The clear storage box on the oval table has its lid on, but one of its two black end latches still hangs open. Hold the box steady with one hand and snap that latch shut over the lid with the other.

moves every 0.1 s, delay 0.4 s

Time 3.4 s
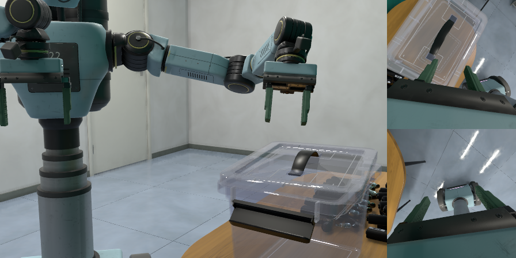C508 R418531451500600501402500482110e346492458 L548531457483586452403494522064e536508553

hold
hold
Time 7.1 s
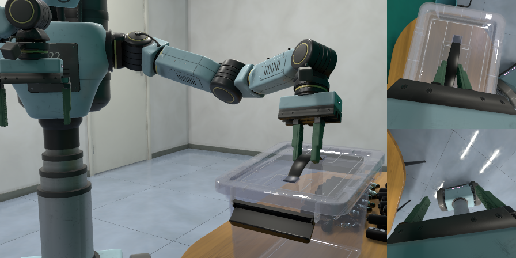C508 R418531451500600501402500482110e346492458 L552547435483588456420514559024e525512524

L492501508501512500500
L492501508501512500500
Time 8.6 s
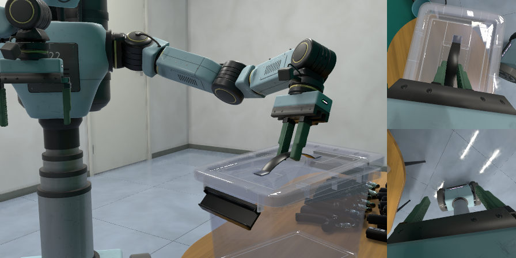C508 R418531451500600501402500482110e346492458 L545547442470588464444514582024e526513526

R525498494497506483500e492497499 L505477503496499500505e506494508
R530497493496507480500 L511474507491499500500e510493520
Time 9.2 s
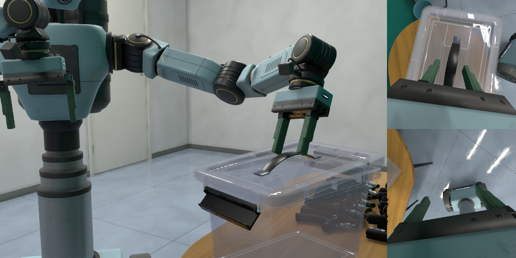C508 R423531450512599498402511486110e345492458 L546543443470587462444516581055e527512527

R538496493496508479500 L526479514477498496500
R539497493497507479500 L525481512477498495500
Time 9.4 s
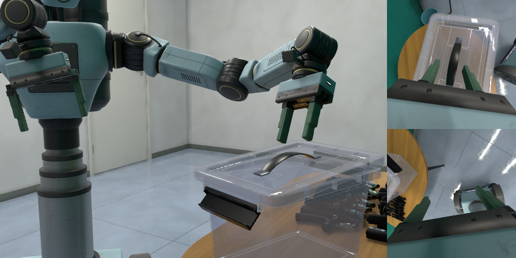C508 R430530449526596495404526492110e344494458 L550537445471583453443525578055e530511534

R540497494497507479500 L524482512477497493500
R539497492497506479500 L522484513478496492500
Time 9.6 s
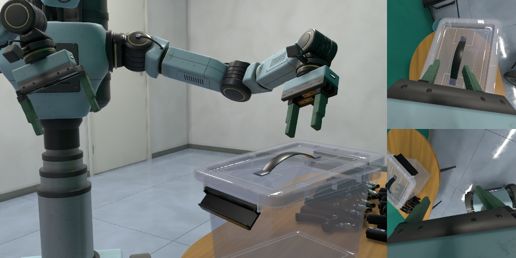C508 R438530447540591490409540496110e344497458 L555533448473574438442539572055e533513544

R540497492497505478500 L521486515478496492500
R538497491497505478500 L520490518479494492500
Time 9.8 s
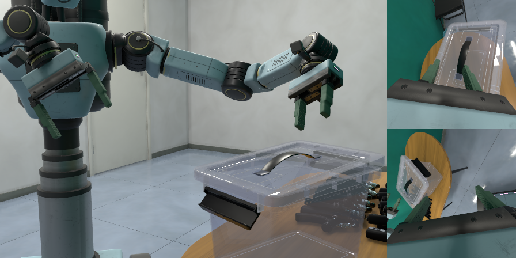C508 R446529445553583485416554501110e345501459 L560528451476563426442552563055e534513553

R537496490497504478500 L518494521479492492503
R535496490497503477500 L514499527480491492500
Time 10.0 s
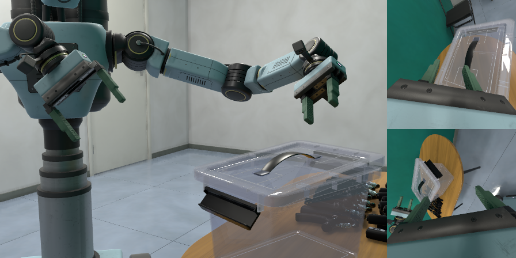C508 R454528444564574480425566504110e347505460 L566524454481551416444565552055e534514560

R533496489497502477500 L511504532480489493500
R531496489497502478500 L508510537481487494500
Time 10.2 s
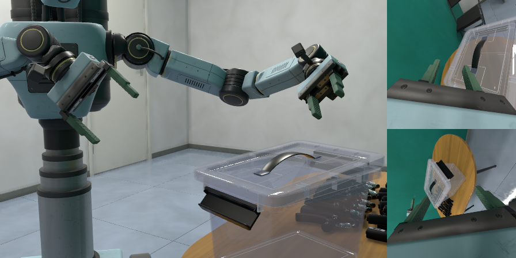C508 R463528442574563476436577505110e350510461 L570521457486538408447576539055e532519564

R529496488497501478500 L505515541482486496500
R528497489497501478500 L502518542483486497500
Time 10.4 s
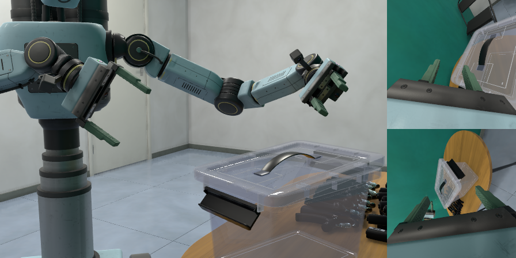C508 R471527440582550473449586505110e354516463 L574520462494524403450584524057e528527568

R524497489498501479500 L499518540485487497500
R515499494499500487500 L499512525491492499500
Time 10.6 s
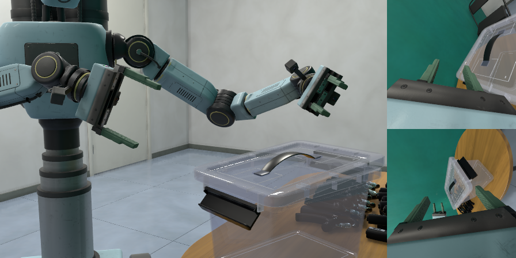C508 R479525437590531470469595503110e360524468 L577521471505506400455589503058e517543573

R505500497 L499504507496497500500
L499499498499500500500
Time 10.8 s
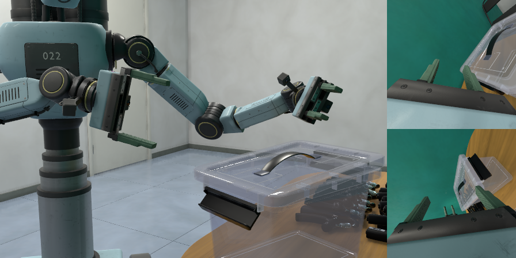C508 R484525435593519469480598502110e362526470 L578523478513496401457590491058e512548574

R500500500500501500500
L500500499
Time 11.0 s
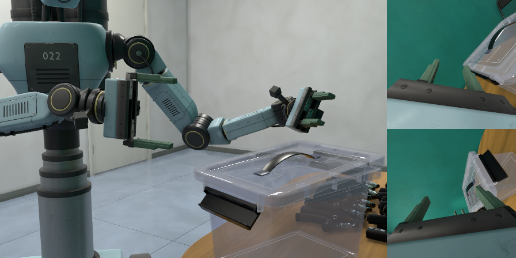C508 R490524432595504469496600501110e368530474 L578528487523485404461589476058e502556575

hold
hold
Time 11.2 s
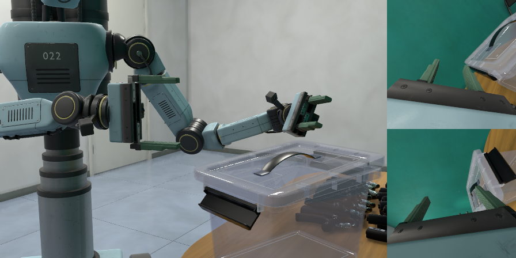C508 R491524432595500469500600500110e369530475 L578529489526482405462588472058e499558574

hold
R500502500 L500502500
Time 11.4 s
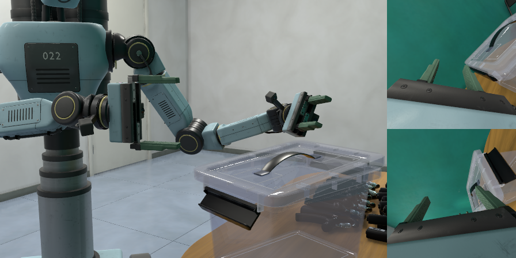C508 R491524432595500468500600500110e370530475 L578529489526482405462588473058e499558574

R500507500e500507501 L500507500e501505503
R500514500e500515500 L500514500e501513503
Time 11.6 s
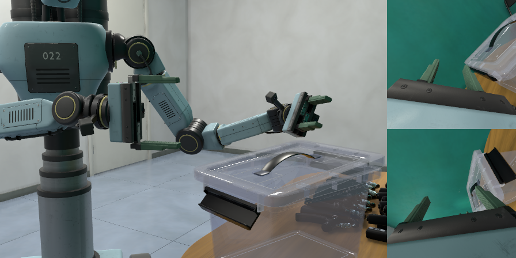C508 R491524432595500468500600500110e370531476 L578529489526482405462588473058e499558574

R500521499e500521500 L500521500e500520501
R500525499e500522501 L500525500e498523498
R500525500e500522501 L500525500e498522498
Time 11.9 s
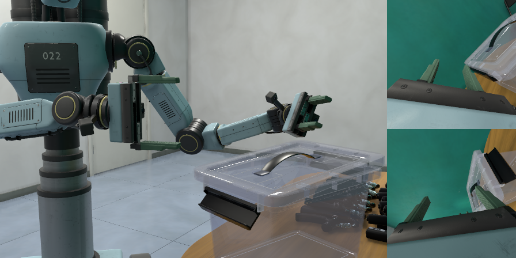C508 R491524432595500468500600500110e370531476 L578529489526482405462588473058e499558574

R500522501e500521500 L500522500e499521500
R500522500e500521500 L500521500e500521500
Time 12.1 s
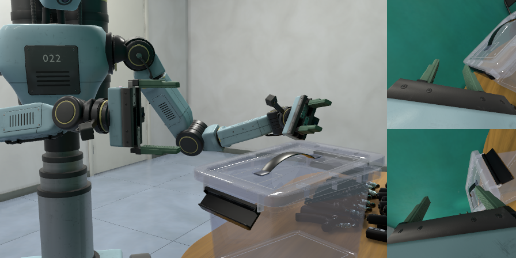C508 R491527432595500468500600500110e370534476 L578532489526482405462588473058e499560575

R500522500e500521500 L500521500e500521500
R500520500e500520500 L500520500e500521500
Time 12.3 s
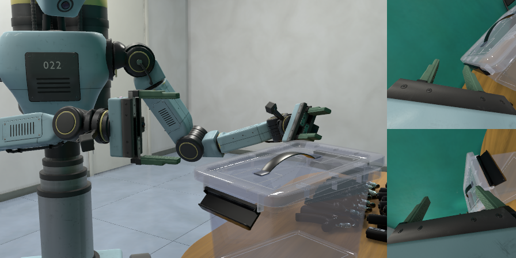C508 R491533431595500468500600500110e370538476 L578537489526482405462588473058e499565574

R500519501e500520500 L500520500e500521501
R500519500e500520500 L500520500e500520501
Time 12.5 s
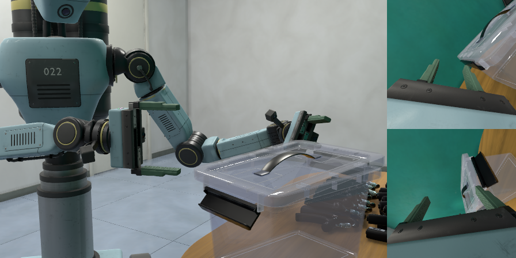C508 R491537432595500468500600500110e370543476 L578542489526482405462588473058e498570574

R500521500e500520500 L500520500e500520500
R500521500e500521500 L500520500e500521500
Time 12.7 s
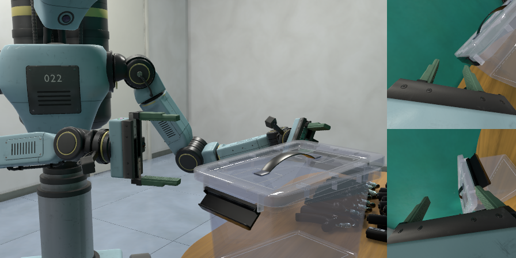C508 R491542431595500468500600500110e370547476 L578547489526482405462588473058e498574574

R500518500e500520499 L500518500e501521501
R500513500e500518499 L500513500e503518503
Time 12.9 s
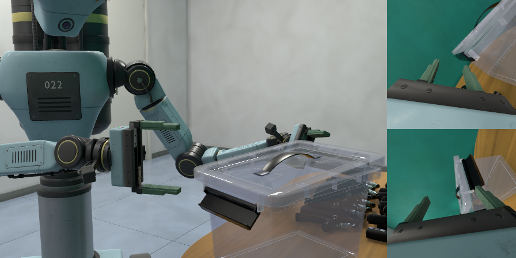C508 R491547432595500468500600500110e370552476 L578551489526482405462588473058e498579574

Re500510499 L500506500
hold
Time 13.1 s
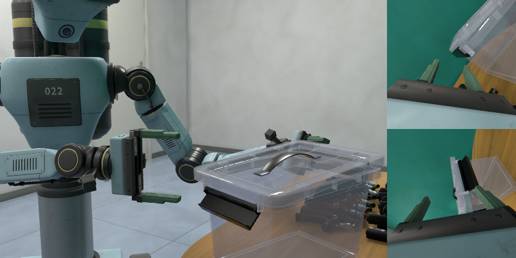C508 R491551432595500468500600500110e370556476 L578556489526482405462588473058e498583574

hold
hold
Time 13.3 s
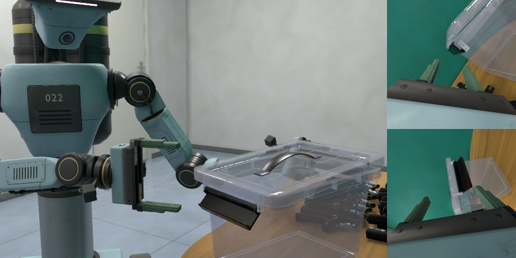C508 R491555432595500468500600500110e370561476 L578560489526482405462588473058e499588574

hold
R507501497 L498496489
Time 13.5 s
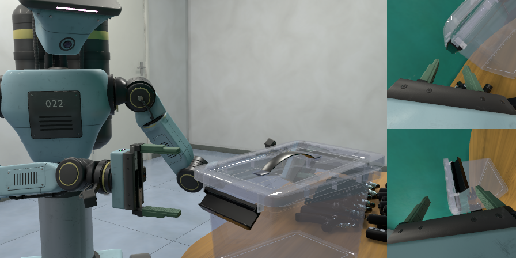C508 R491557432595500468500600500110e370563476 L578561489526482405462588473058e499590575

R514502494 L497492479
R517502494 L497490474
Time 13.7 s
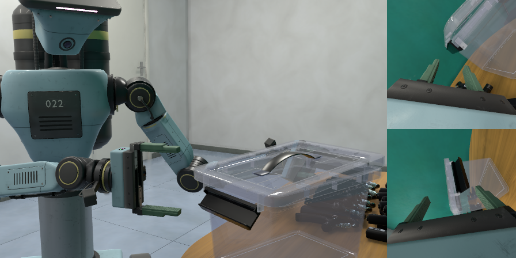C508 R491556432595500468500600500110e370563476 L578561489526482405462588473058e499590575

R517502494 L496491477500500500492
R517502494 L494492483
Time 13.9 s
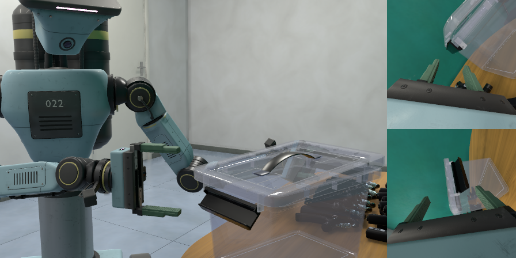C508 R491556432595500468500600500110e370563476 L578561489526482405462588473058e499590575

R516502495 L492494490
R512500498500501500500 L494496496
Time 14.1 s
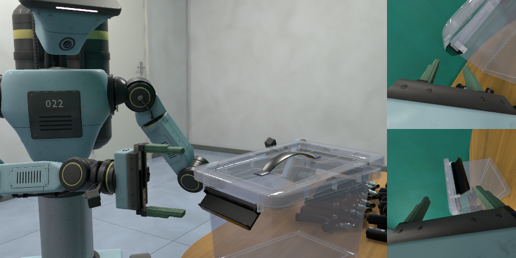C508 R495557430595500468500600500110e375559475 L577559483526482405462588473058e501589572

R508499502 L497497498500500500460
R506499504 L498500499500500500460
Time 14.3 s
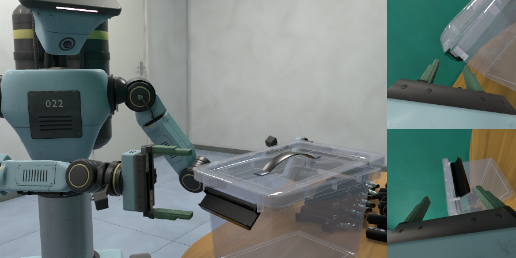C508 R498557429595500468500600500110e379554476 L576557479525482405462588473051e502589570

R506498504 L498500499500500500490
L499501499500501500490
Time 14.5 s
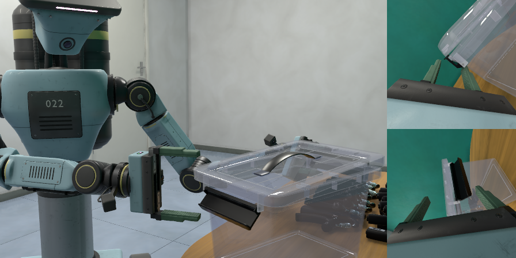C508 R501557428595500468500600500110e381552476 L575556477526482405462588473050e502589570

L499501499500501500490
R500501500
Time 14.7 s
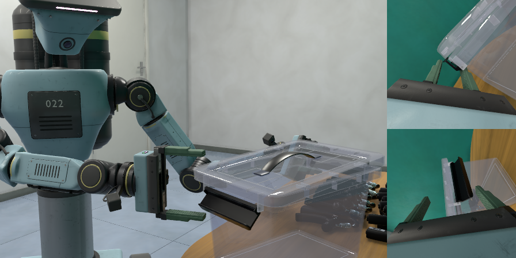C508 R503557428594500467500600500110e384552477 L574555477526482405462588473043e502589571

L500500500
hold
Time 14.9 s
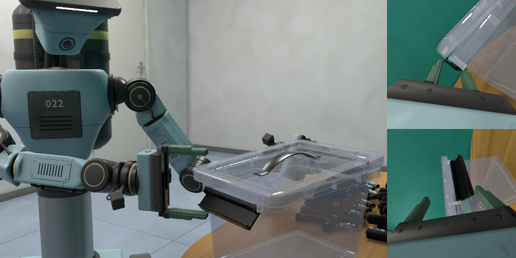C508 R504557429594500467500600500110e385551478 L574555477526482405462588473043e502589571

hold
hold
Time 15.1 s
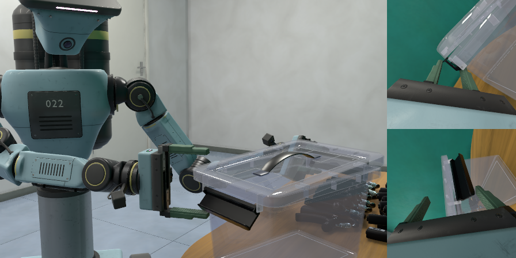C508 R504557429594500467500600500110e385551478 L574556477525481405462588472043e502589570

R496496497
R491492493
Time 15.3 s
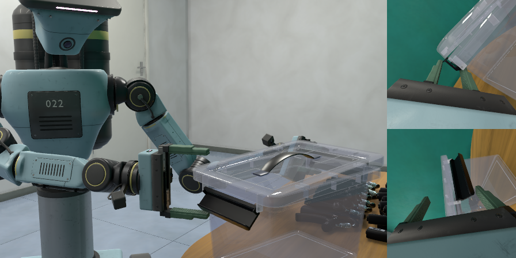C508 R504557429594500467500600500110e385551479 L574556476525481405462588472043e502589570

R488489491
R488486492
R489481492
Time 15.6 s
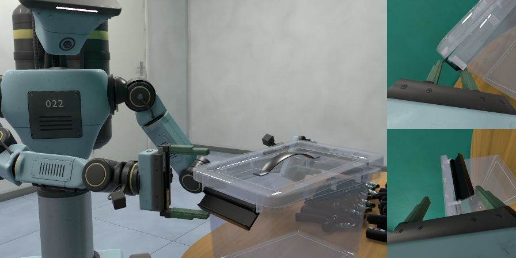C508 R504557429594500467500600500110e385551479 L574556476525481405462588472043e502589570

R491478493
R495477497
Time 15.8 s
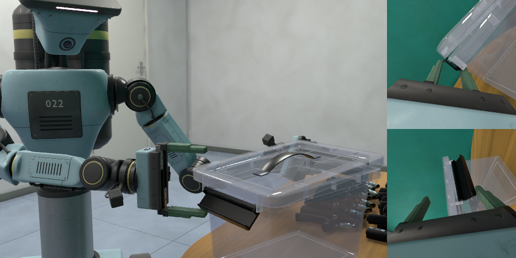C508 R503555428594500467500600500110e383551477 L574556476525481405462588472043e502589570

R499477500
R505480503
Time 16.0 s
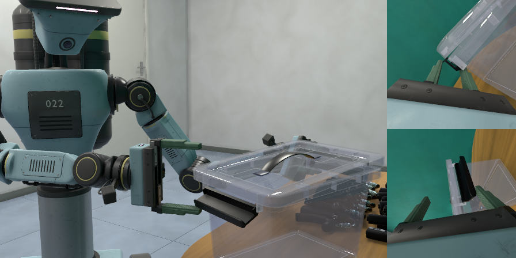C508 R500552426594500467500600500110e380550475 L574556476525481405461588473043e502589570

R508486505
R508493506 L499500499
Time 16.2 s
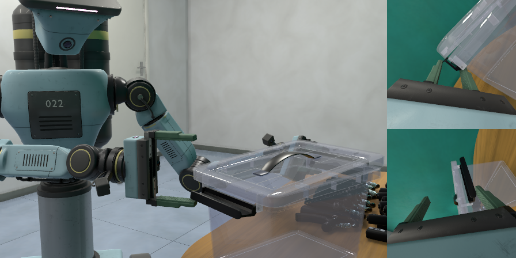C508 R498548424594500467500600500110e378548472 L574556477525481405461588473042e502589570

R507498505 L497500498
R507499506500500500500 L495500497
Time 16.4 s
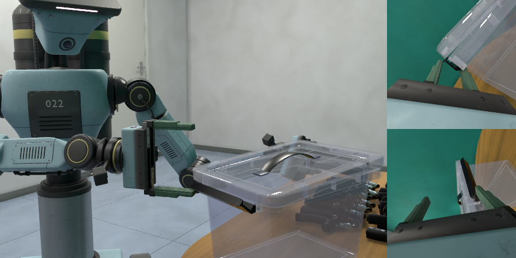C508 R498543424594500467500600500110e377546471 L574556476525481405462588473043e502589570

R508499507 L494500497
R507498507
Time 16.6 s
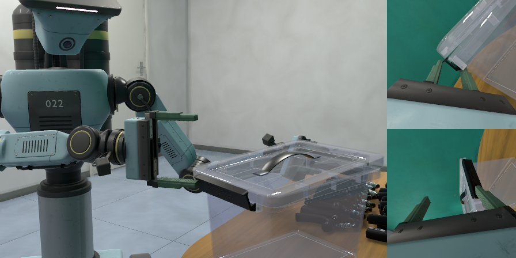C508 R500540425595500467500600500110e379545472 L574556476525481405462588473043e502589570

hold
hold
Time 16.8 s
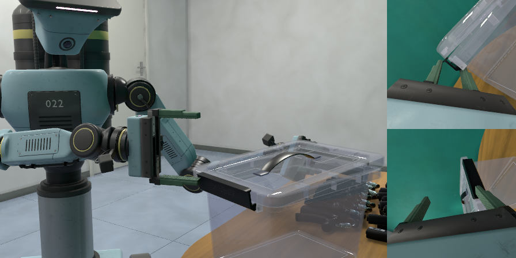C508 R501539426594501466499600500110e380545473 L574556476526482405462588472043e502589571

hold
R499499503 L499499499
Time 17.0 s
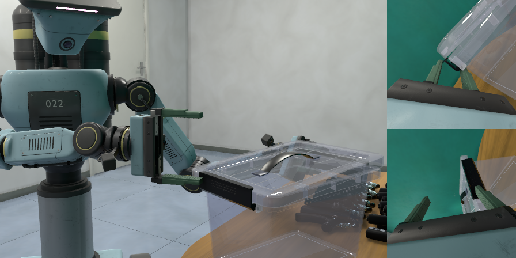C508 R501539426594501466499600499110e381545473 L573556476527481405462588472043e501589571

R495499500 L501499500500502500510
R495500499e495505499 L502499501500501500506
R497501498
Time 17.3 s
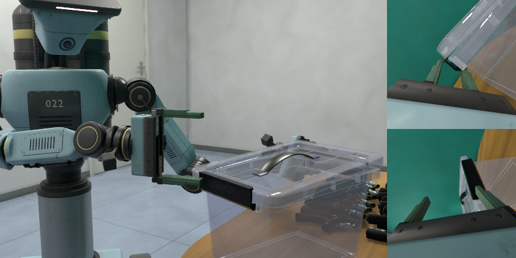C508 R502539426594501466498600499110e381545473 L573556476527481405462588472043e501590571

hold
R499500500 L500501501501500500513
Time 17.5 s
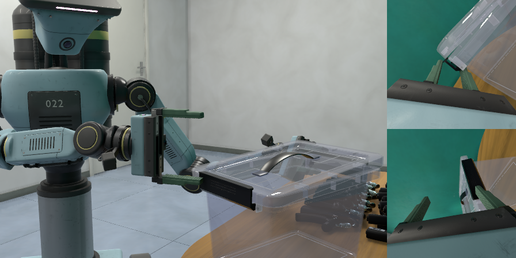C508 R501539426594501466498600499110e381545473 L573556476526481405462588472043e501590570

R494500499 L501503505
R487500498 L503505511
